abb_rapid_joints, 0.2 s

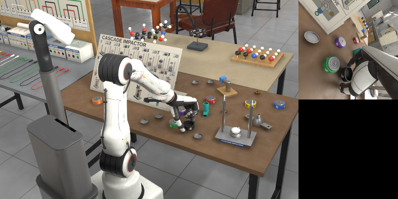R joints -18 4 130 -72 26 52, 569 77 25, 6 -33 -94, 98 18 0, 45, tips 22 20 177, 22 112 178, 9 62 105, -14 57 91, -30 55 84. Torso joints 374. Base. Camera -579 -875 1083, 59 62 -52, 69 -72 -7
MoveAbsJ [-17.8,3.6,130.2,-72.0,25.6,51.6], vmax, fine, tool0;
g_MoveTo 45.1;
Set_thumb [21.5,20.5,176.5];
Set_index [21.8,112.2,178.1];
Set_middle [8.9,61.6,104.8];
Set_ring [-14.0,57.4,91.2];
Set_little [-30.2,55.2,83.9];
Set_torso [374.3];
Set_base [0.0,0.0,0.0];

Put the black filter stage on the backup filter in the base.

MoveAbsJ [-22.1,5.5,129.9,-82.6,34.0,56.9], vmax, fine, tool0;
Set_index [21.9,112.9,178.1];
Set_middle [8.9,61.9,104.2];
Set_ring [-14.1,57.4,93.5];
Set_little [-29.8,55.3,84.1];
Set_base [0.0,0.2,0.0];
